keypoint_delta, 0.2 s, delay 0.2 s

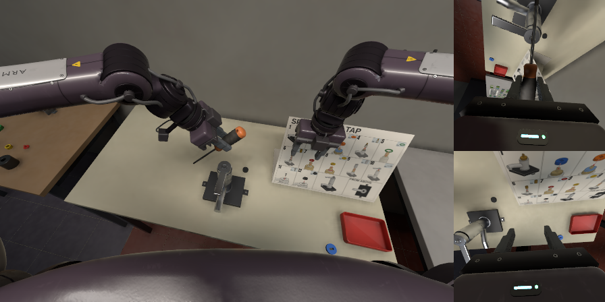R 246 461 310, 0 100 0, 98 0 -21, 62. L -4 400 310, 57 81 9, -16 0 99, 31. Base. Head 0 55. Camera 735, 0 82 57, 100 0 0

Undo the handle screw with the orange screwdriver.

R501500499 L454545491596367485587367547 B500500500
